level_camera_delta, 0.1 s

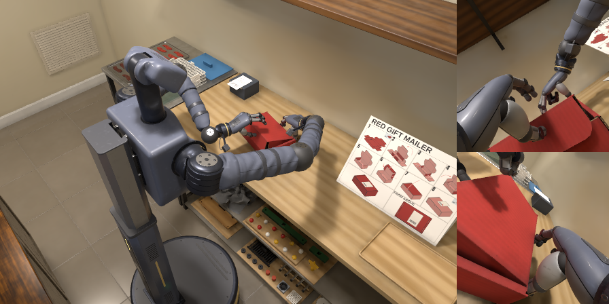R 221 1120 1249, -11 96 24, -42 -26 87, 84, tips 13 -3 124, 21 95 126, 6 96 125, -10 40 66, -21 39 60. L 85 1040 1202, 76 58 30, -54 82 -21, 57, tips 13 -6 124, 24 -78 125, 6 -78 125, -10 -40 66, -21 -39 59. Base. Camera 1975, -3 70 71, 100 5 0

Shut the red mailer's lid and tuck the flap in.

R496501500500499500501t504500499i503501499m500499500r500500500l500500500 L508505507501500498485t502492501i500500500m500500500l500500500 B500500500
